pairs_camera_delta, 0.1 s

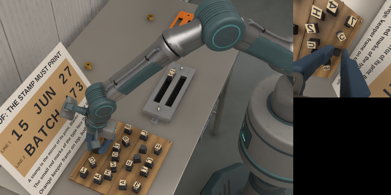R -176 157 1289, -20 60 77, -95 -30 -1, 24. Base. Camera 1129, 0 -66 -76

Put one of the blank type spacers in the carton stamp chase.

position x=+1 y=+8 z=+9 | base forward=+0 left=+0 turn_left=+0.0
